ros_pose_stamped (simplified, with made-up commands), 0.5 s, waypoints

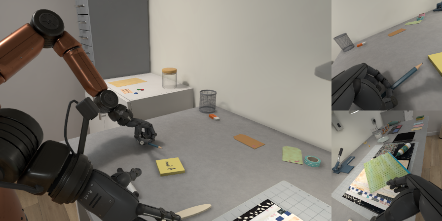R 536 -59 192, 48 73 -48, 66 -66 -36, 81, tips 13 -10 103, 18 89 104, 3 90 105, -11 90 102. L 452 423 14, 32 -35 -88, -74 -67 0, 0, tips 15 -29 90, 16 -44 92, 5 -37 57, -9 -35 50. Camera 583 -371 454, -8 93 -36, 100 8 -1
right_pose: {position: {x: 0.5356, y: -0.0591, z: 0.1916}, orientation: {x: -0.826, y: -0.242, z: -0.386, w: 0.331}}
right_gripper: {position: 0.0806}
right_thumb: {thumb_x: 0.0125, thumb_y: -0.0103, thumb_z: 0.1033}
right_index: {index_x: 0.0178, index_y: 0.0890, index_z: 0.1043}
right_middle: {middle_x: 0.0033, middle_y: 0.0896, middle_z: 0.1053}
right_ring: {ring_x: -0.0106, ring_y: 0.0899, ring_z: 0.1022}
left_pose: {position: {x: 0.4515, y: 0.4233, z: 0.0140}, orientation: {x: 0.887, y: -0.391, z: 0.225, w: 0.099}}
left_gripper: {position: 0.0000}
left_thumb: {thumb_x: 0.0146, thumb_y: -0.0290, thumb_z: 0.0902}
left_index: {index_x: 0.0157, index_y: -0.0444, index_z: 0.0918}
left_middle: {middle_x: 0.0054, middle_y: -0.0366, middle_z: 0.0566}
left_ring: {ring_x: -0.0086, ring_y: -0.0349, ring_z: 0.0500}

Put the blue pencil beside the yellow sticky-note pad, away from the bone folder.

right_pose: {position: {x: 0.5357, y: -0.0591, z: 0.1916}, orientation: {x: -0.826, y: -0.242, z: -0.386, w: 0.331}}
left_pose: {position: {x: 0.4488, y: 0.4247, z: 0.0063}, orientation: {x: 0.887, y: -0.391, z: 0.225, w: 0.100}}
left_thumb: {thumb_x: 0.0148, thumb_y: -0.0318, thumb_z: 0.0891}
left_index: {index_x: 0.0158, index_y: -0.0416, index_z: 0.0903}
left_middle: {middle_x: 0.0053, middle_y: -0.0366, middle_z: 0.0569}
left_ring: {ring_x: -0.0086, ring_y: -0.0349, ring_z: 0.0499}
